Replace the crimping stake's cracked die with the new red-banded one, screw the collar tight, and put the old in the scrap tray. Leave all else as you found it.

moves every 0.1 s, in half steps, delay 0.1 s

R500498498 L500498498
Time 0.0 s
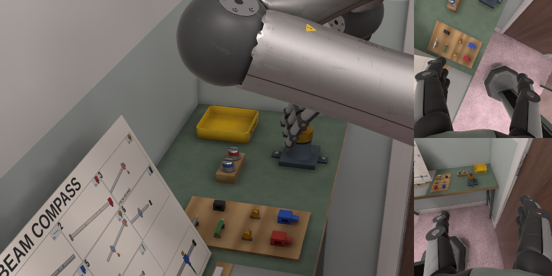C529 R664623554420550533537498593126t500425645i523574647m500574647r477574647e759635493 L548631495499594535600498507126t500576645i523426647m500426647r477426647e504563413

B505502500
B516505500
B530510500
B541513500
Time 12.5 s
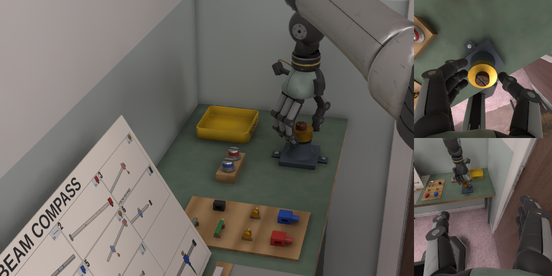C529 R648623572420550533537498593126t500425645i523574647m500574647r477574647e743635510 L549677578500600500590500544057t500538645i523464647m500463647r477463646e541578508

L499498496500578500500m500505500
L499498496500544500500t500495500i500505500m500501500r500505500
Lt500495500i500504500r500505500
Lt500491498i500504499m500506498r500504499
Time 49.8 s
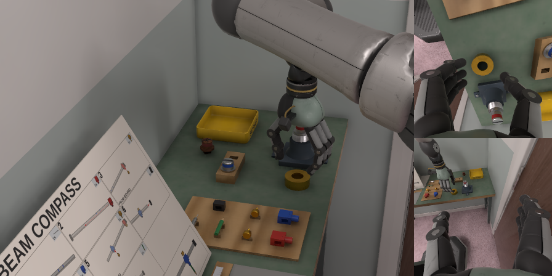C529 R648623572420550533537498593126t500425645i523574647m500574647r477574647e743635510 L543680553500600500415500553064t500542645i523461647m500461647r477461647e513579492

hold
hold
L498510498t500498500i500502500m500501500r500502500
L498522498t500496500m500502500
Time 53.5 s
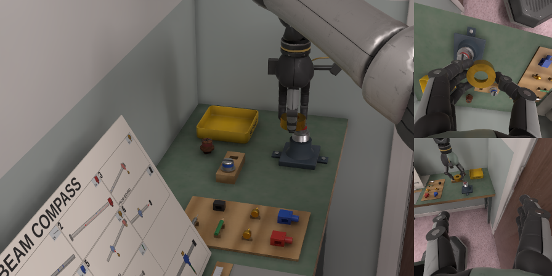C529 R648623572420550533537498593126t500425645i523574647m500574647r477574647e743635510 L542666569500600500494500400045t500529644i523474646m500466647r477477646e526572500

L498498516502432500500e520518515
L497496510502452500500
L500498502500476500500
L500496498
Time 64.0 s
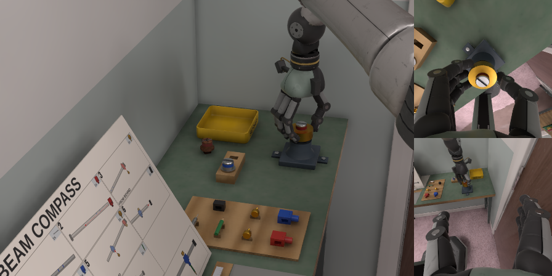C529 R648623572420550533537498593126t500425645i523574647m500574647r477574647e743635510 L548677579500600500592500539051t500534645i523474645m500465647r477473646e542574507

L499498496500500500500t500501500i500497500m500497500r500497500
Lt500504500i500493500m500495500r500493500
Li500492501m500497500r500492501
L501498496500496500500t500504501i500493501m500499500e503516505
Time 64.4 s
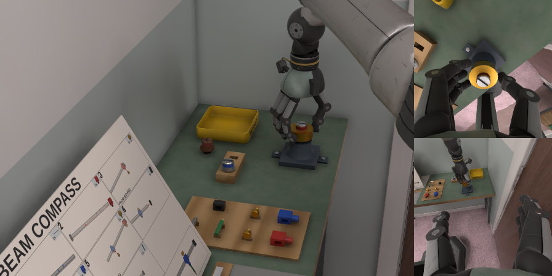C529 R648623572420550533537498593126t500425645i523574647m500574647r477574647e743635510 L548677579500600500593500538058t500537645i523470646m500461647r477469646e542574507

L500498498500468500500t500501500m500501500e499532506
L500500498502430500500m500502500
L498500498502402500500
L498498498500390500500i500499500m500502500
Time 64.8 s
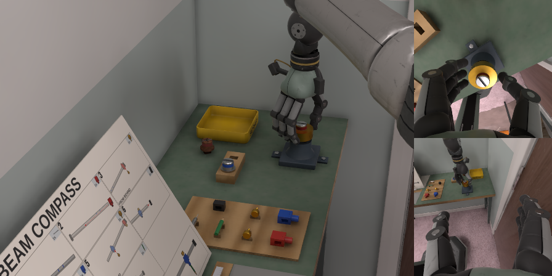C529 R648623572420550533537498593126t500425645i523574647m500574647r477574647e743635510 L548677579500600500574500567059t500538645i523465647m500462647r477464647e540578507

L498498500500384500500
L498498498500382500500
L498498498502382500500
L498498498502384500500e506514501
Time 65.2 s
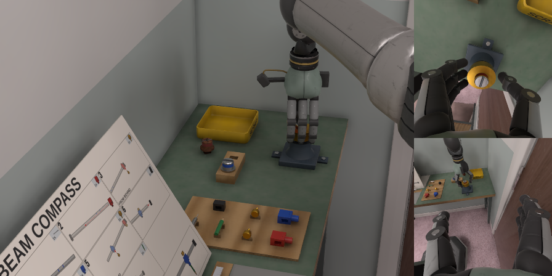C529 R648623572420550533537498593126t500425645i523574647m500574647r477574647e743635510 L548677579500600500496500600058t500538645i523464646m500463647r477464647e540584508

L497498493500386500500
L499496496500388500500e505506505
L499498496500388500500e505500505
L499498494500390500500e504502503
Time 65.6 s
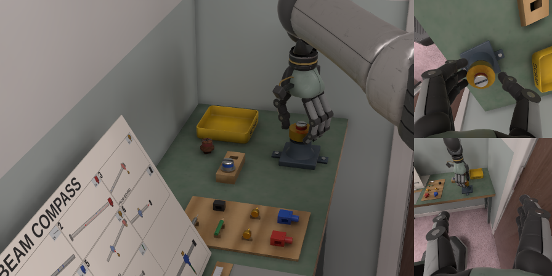C529 R648623572420550533537498593126t500425645i523574647m500574647r477574647e743635510 L547677579500600500422500563058t500538645i523464646m500462647r477464647e539586508

L499498494500388500500e504504503
L499500494500386500500e504504503
L499498494502388500500e500500498
L499498494502388500500e500500498
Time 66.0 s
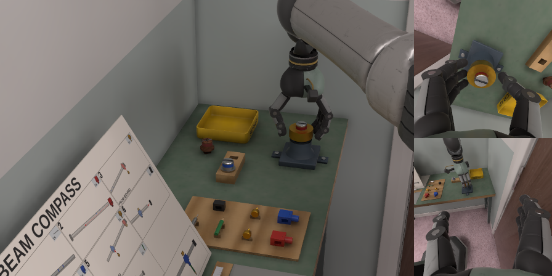C529 R648623572420550533537498593126t500425645i523574647m500574647r477574647e743635510 L547677578500600500401500485058t500538645i523464646m500463647r477464647e539586508

Re500498500 L499498494500388500500e504502503
L499500494500388500500e506506503
L501500496500388500500e506504503
L501496496502388500500e502494500
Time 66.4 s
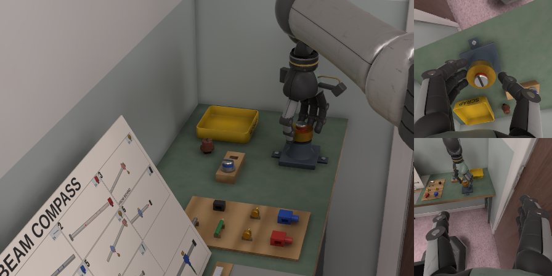C529 R648623572420550533537498593126t500425645i523574647m500574647r477574647e743636510 L547677578500600500445500417058t500538645i523464646m500463647r477464647e538586507

L503498494502388500500e502498500
L503496496502388500500e504502503
L501498496500392500500t500498500i500502500m500502500r500502500e507502505
L500498498500396500500t500495500i500505500m500505500r500505500e511498506
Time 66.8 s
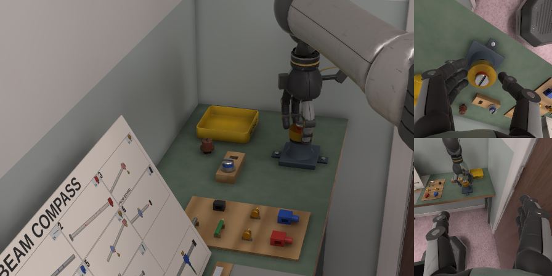C529 R648623572420550533537498593126t500425645i523574647m500574647r477574647e743635510 L548677578500600500524500403057t500538645i523464646m500463647r477464647e537585507

L502498498502412500500m500505500
L501500496502450500500t500495500i500505500m500501500r500505500
L499500496500482498500t500499500i500501500m500501500r500501500
Lt500490498i500504499m500507499r500505499
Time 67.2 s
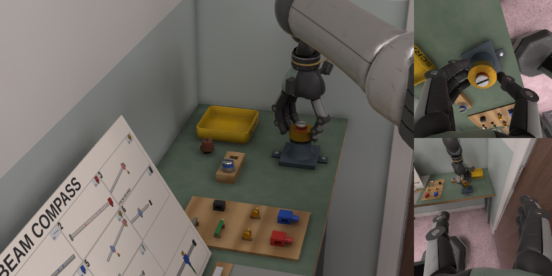C529 R648623572420550533537498593126t500425645i523574647m500574647r477574647e743635510 L548677578500600500569500427052t500534645i523469647m500465647r477469647e538586507

L499498496500508500500t500480495i500509498m500512498r500510498
L499498496500538500500t500473491i500512497m500515496r500513496
L497498495500570500500t500477493i500509498m500515497r500509498
L494498497500598500500i500508498m500518496r500508498e510474502
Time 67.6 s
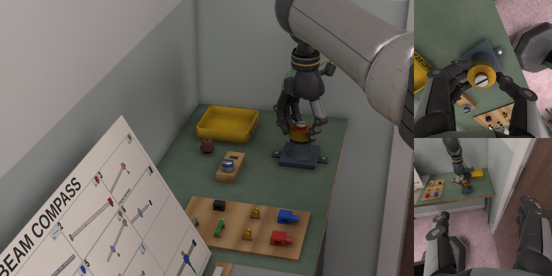C529 R648623572420550533537498593126t500425645i523574647m500574647r477574647e743635510 L548677578500600500555500416047t500531644i523474645m500466647r477475645e538586507

L494498497500612500500t500482495i500507499m500516497r500506499
L494498497500616500500t500484496i500505499m500515497r500504499
L494498497500616500500t500487497i500504500m500513498r500503500
L494498497498618500500t500488497i500503500r500502500
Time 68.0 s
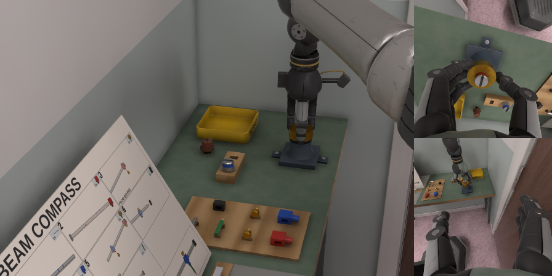C529 R648623572420550533537498593126t500425645i523574647m500574647r477574647e743635510 L548677578500600500476500403048t500531644i523474645m500466647r477475646e538580507

L494498497498618500500t500489498
L494498497500620500500m500512498
L494498497500622500500t500490498
L494498497500618502500
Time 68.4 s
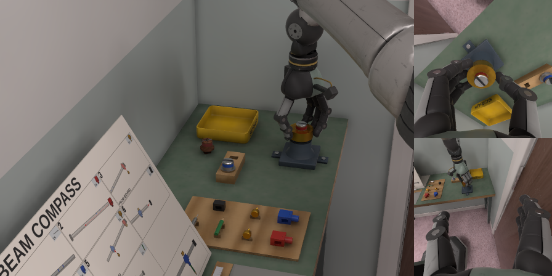C529 R648623572420550533537498593126t500425645i523574647m500574647r477574647e743635510 L548677578501600500410501457048t500531645i523473646m500465647r477474646e540575507

L496498497498616502500t500491498i500503499m500511498r500502499e517496505
L496498497498614500500t500492498e508506503
L497498495500616500500m500512498e502508502
L497498495500616500500r500502500e504508503
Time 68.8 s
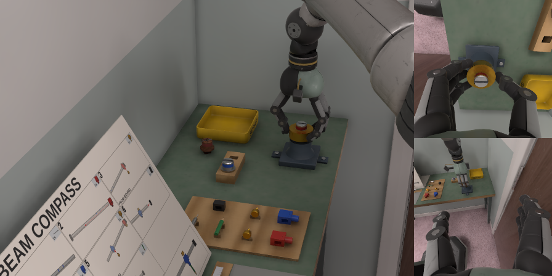C529 R648623572420550533537498593126t500425645i523574647m500574647r477574647e743635510 L548677579501600500409501541048t500530645i523473646m500465647r477474646e543573507

L497498495500616500500e507510505
L497498495500614500500t500491498m500513498r500503500e507510505
L497498495500614500500e506504503
L497498493500614502500e508504503
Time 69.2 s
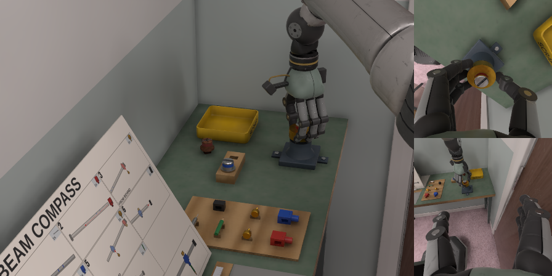C529 R648623572420550533537498593126t500425645i523574647m500574647r477574647e743635510 L548677579501600500472500596048t500531645i523474646m500465647r477474646e542574507

L497498493500614502500e506506503
L497498495500614500500m500510499r500501500e502508502
L497500495498614500500e506506503
L497500493500608500500t500495499i500501500m500505499e504504503
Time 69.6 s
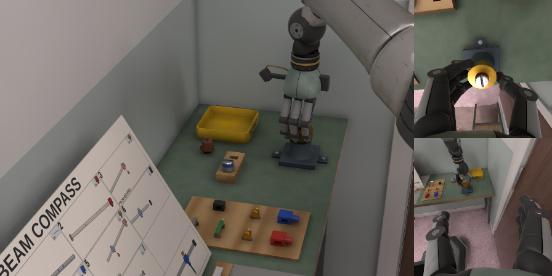C529 R648623572420550533537498593126t500425645i523574647m500574647r477574647e743635510 L549677579500600500553500585048t500532645i523474645m500466647r477475646e542574507

L497498493500596500500t500499500i500500501m500501500e498512502
L497498495500568500500t500501500i500499500m500499500r500499500
L497500495500534500500e502510502
Li500498500m500498500r500498500
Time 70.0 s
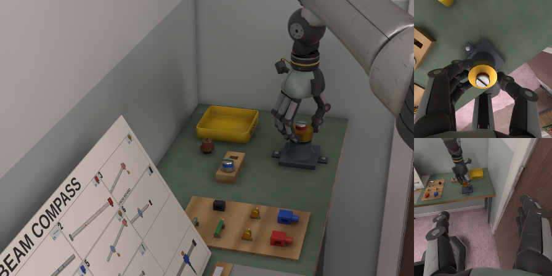C529 R648623572420550533537498593126t500425645i523574647m500574647r477574647e743635510 L549677579500600500592500539051t500534645i523474646m500466647r477475646e542574507

Lt500500499i500498500r500498500
Lt500503500i500495500m500495500r500495500
Lt500505500i500492500r500491500
L498498498500486500500t500505500i500492500m500498499r500491500e503518505
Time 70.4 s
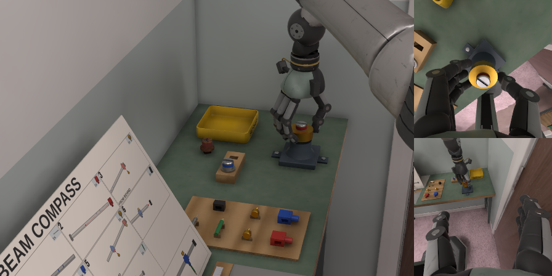C529 R648623572420550533537498593126t500425645i523574647m500574647r477574647e743635510 L548677579500600500592500538056t500536645i523471646m500463647r477471646e541575507

L500498498500450500500t500503500
L500498500500414500500t500501500i500497501m500502500
L500498500502394500500t500499500
L500498498502386500500
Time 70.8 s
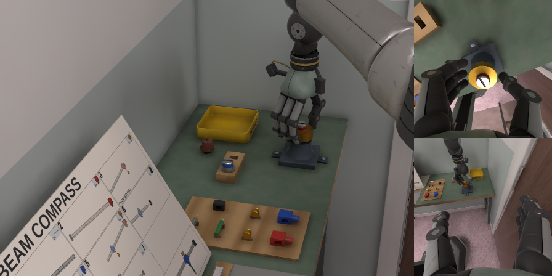C529 R648623572420550533537498593126t500425645i523574647m500574647r477574647e743635510 L548677579500600500566500575059t500539645i523464646m500462647r477464646e541579508

L498498498500384500500m500501500
L496498497500382500500
L499498496500384500500
L497498495502384500500e502514500
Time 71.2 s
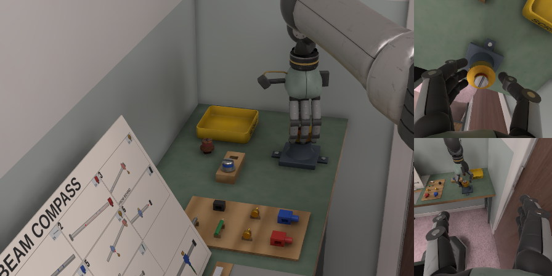C529 R648623572420550533537498593126t500425645i523574647m500574647r477574647e743635510 L548677579500600500487500599058t500539645i523464647m500463647r477464646e540585508

Re500498502 L499500496502384500500e504506503
L497498495500386500500e508502503
L499500494500390500500
L499494496502388500500e500502498
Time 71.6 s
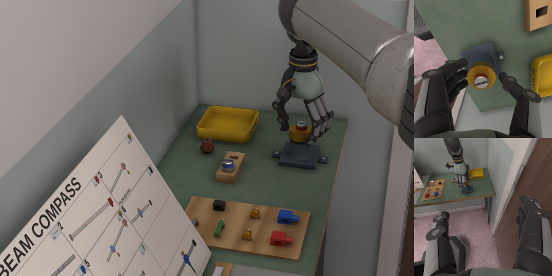C529 R648623572420550533537498593126t500425645i523574647m500574647r477574647e743636510 L547677579500600500417500555059t500539645i523464647m500462647r477464646e539586508

L499500494500386500500e504498503
L499498494500388500500e506496503
L501498494500390500500
L499496496502390500500e498504502
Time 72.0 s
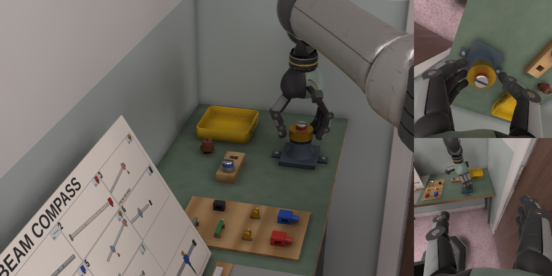C529 R648623572420550533537498593126t500425645i523574647m500574647r477574647e743636511 L547677578500600500403500475058t500539645i523464647m500463647r477464646e539586508

L499500492502388500500e498498498
L501498494502388500500e504500499
L501498494500388500500e505502505
L501498496500388500500e507498505
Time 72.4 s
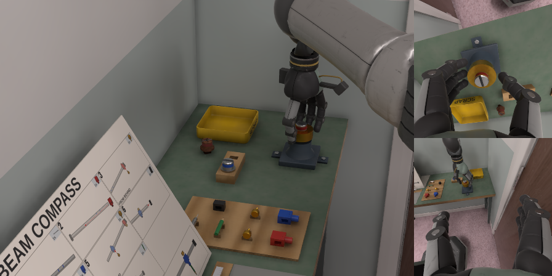C529 R648623572420550533537498593126t500425645i523574647m500574647r477574647e743636510 L548677578500600500454500411058t500539645i523464647m500463647r477464646e538586507

L501500496500390500500e507500505
L503498496502388500500e504504503
L502498498502392500500t500496500i500504500m500504500r500504500e506496503
L501498496502400498500t500493500i500507500m500507500r500507500
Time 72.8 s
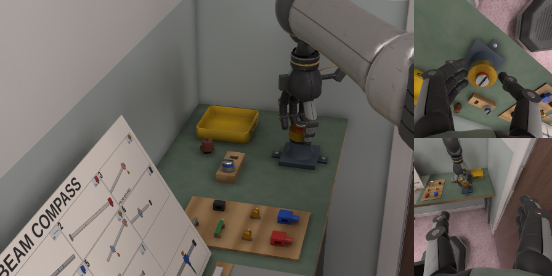C529 R648623572420550533537498593126t500425645i523574647m500574647r477574647e743635510 L548677578500600500534500406058t500539645i523464647m500463647r477464646e538586507

L500498498500430500500t500490500i500510500m500510500r500510500
L499500496500466500500t500488500i500512500r500511500
Lt500498500i500503500m500501500r500503500
Lt500491498i500502499m500507499r500502500
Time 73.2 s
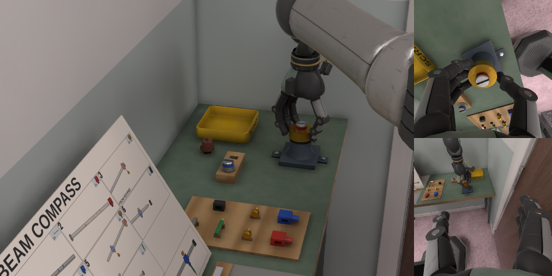C529 R648623572420550533537498593126t500425645i523574647m500574647r477574647e743635510 L548677578500600500569500428047t500532645i523474647m500467647r477474646e538587508

L499500496500522500500t500481494i500506497m500513497r500505498e506494503
L499500496500554500500t500474491i500510497m500517496r500509497
L497498495500584500500i500510497m500518495
L494498497498604500500t500474491i500512497m500521495r500510498
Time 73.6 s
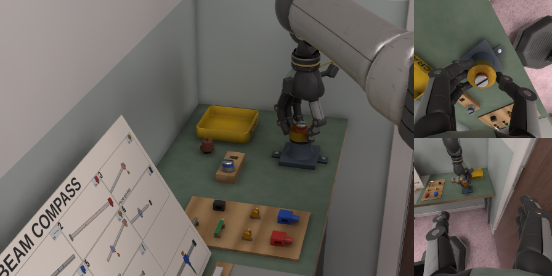C529 R648623572420550533537498593126t500425645i523574647m500574647r477574647e743635510 L548677578500600500548500412046t500530644i523476646m500467647r477476645e538585507

L494498497498614500500
L494498497500614500500
L494498497500616500500m500521495e514476502
L494498497498616500500
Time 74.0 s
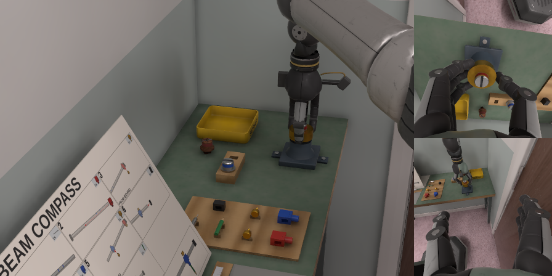C529 R648623572420550533537498593126t500425645i523574647m500574647r477574647e743635510 L548677578500600501467501406045t500530644i523476646m500467647r477477646e538581507

L494498497498620500500
L494498497498616500500e522476503
L494498497498618500500
L494498497500616502500e514496504
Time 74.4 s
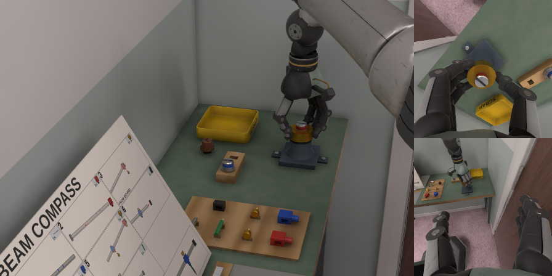C529 R648623572420550533537498593126t500425645i523574647m500574647r477574647e743635510 L548677579501600500406501465045t500530644i523476646m500467647r477477646e541575507

L494498497500616502500e506506503
L494498497498614500500e506508503
L496498497498612500500e511510506
L497498495500612502500e509510505
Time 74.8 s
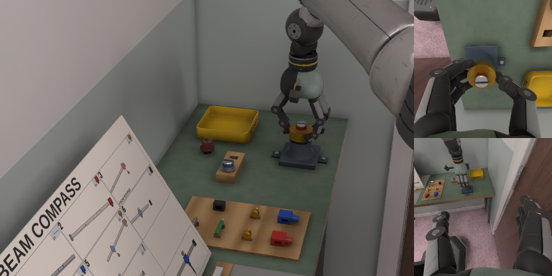C529 R648623572420550533537498593126t500425645i523574647m500574647r477574647e743635510 L548677579501600500412501548045t500529644i523476646m500467647r477476646e542574507

L497498495500614502500e508504503
L497498495500616500500e506506503
L497498495500614500500e506506503
L497498495500612502500e506506503
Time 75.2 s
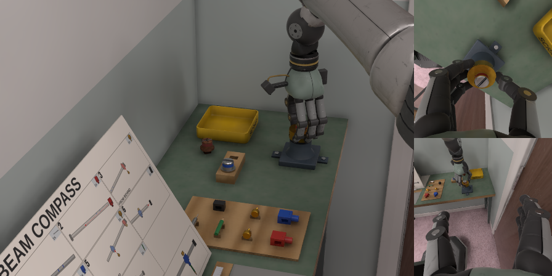C529 R648623572420550533537498593126t500425645i523574647m500574647r477574647e743635510 L548678579501600500478501598045t500530644i523476646m500467647r477476646e542575508

L497498495500612502500e504508503
L497498493500606500500e498514502
L497498493500596500500i500509498m500522495r500509497e496516501
L497498495500586500500e498516502
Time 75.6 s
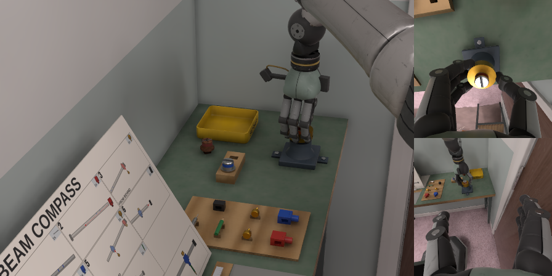C529 R648623572420550533537498593126t500425645i523574647m500574647r477574647e743635510 L549678579500600500555500583045t500530644i523477646m500467647r477477646e542576508

L497498495500576500500e500514502
L497498495500568500500e500514502
L495498495500558500500e500512502
L495498495500552500500
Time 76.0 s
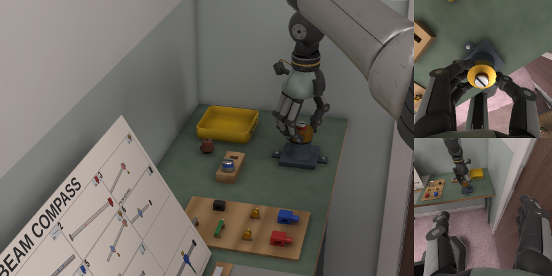C529 R648623572420550533537498593126t500425645i523574647m500574647r477574647e743635510 L549678579500600500589500545045t500530644i523476646m500467647r477478645e541578508

L495498495500546500500
L494498497500530500500i500511497r500505499
hold
L494498497502508500500
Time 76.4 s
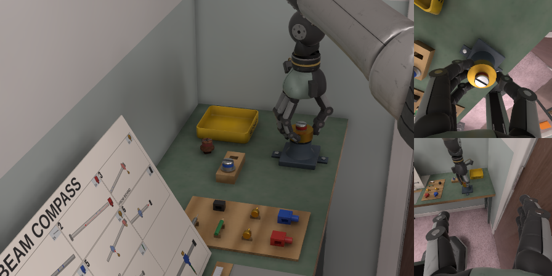C529 R648623572420550533537498593126t500425645i523574647m500574647r477574647e743635510 L549678578500600500597500523046t500530644i523475646m500467647r477480645e541578508

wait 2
Lt500479494i500509498m500516497r500503499
Lt500493498i500503499m500506499r500501499
Lt500501500i500499500m500499500r500499500
hold
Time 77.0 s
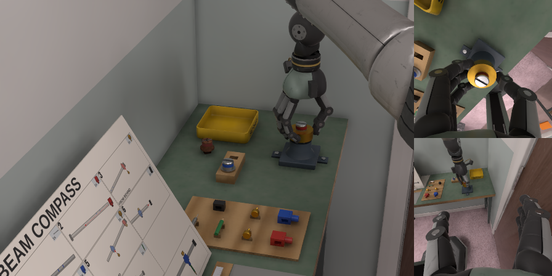C529 R648623572420550533537498593126t500425645i523574647m500574647r477574647e743635510 L549678578500600500597500523046t500531645i523475646m500467647r477480645e540577507

L496498499i500499500m500499500r500499500
L498494500t500499500i500499500m500499500r500498500
L498480498t500501500i500497500m500497500r500496500
L496460497t500505500i500491500m500494500r500489501
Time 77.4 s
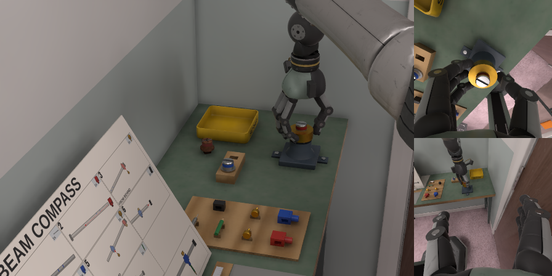C529 R648623572420550533537498593126t500425645i523574647m500574647r477574647e743635510 L549677578500600500598500520051t500534645i523474646m500466647r477478645e540577507

L488434498504500503500t500506500i500491500r500484501
L474424498507496505500t500501500i500501500m500503500r500495501
L443452501519492507500m500506500r500502501
L416492505531490511500t500499500i500505500m500510500r500505500
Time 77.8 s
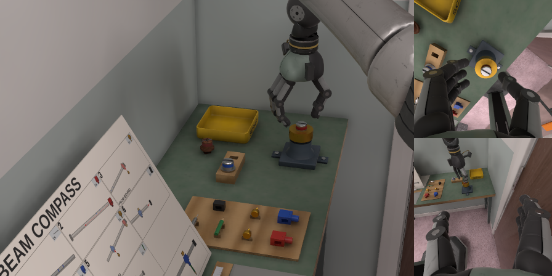C529 R648623572420550533537498593126t500425645i523574647m500574647r477574647e743635510 L546665579498600503598501521059t500538645i523467647m500461647r477466646e538569505

L399522509536488514500i500503500m500506500r500504500
L395536510539486512500i500501500m500501500r500501500
L399544511539486510500t500489498i500505499m500504499r500506499
L401544511541488512500t500498500i500501500m500503500r500501500e420558451
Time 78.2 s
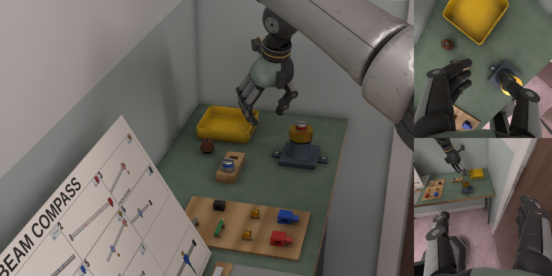C529 R648623572420550533537498593126t500425645i523574647m500574647r477574647e743635510 L525668582488596527595504530050t500537645i523472647m500469647r477471647e520568495

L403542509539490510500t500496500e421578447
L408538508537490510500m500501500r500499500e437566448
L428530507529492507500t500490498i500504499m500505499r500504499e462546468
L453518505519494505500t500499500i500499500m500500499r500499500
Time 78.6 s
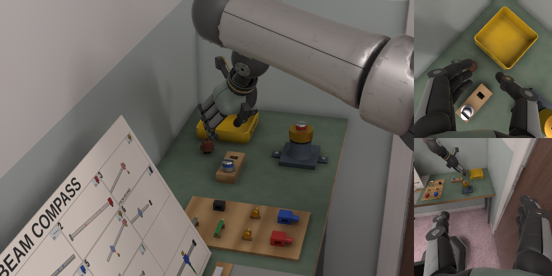C529 R648623572420550533537498593126t500425645i523574647m500574647r477574647e743636510 L504677585477583550592502539043t500533645i523473646m500472647r477473647e505581484

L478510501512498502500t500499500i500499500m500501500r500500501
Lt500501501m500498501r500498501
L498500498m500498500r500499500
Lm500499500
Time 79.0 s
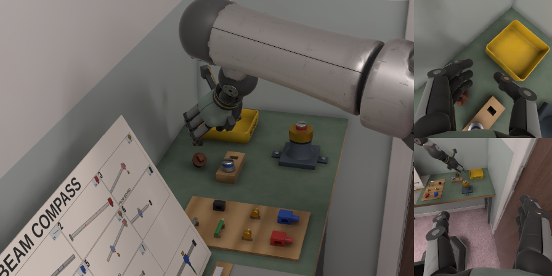C529 R648623572420550533537498593126t500425645i523574647m500574647r477574647e743636510 L497680586474578557591500542039t500530644i523473646m500473647r477473647e501585480

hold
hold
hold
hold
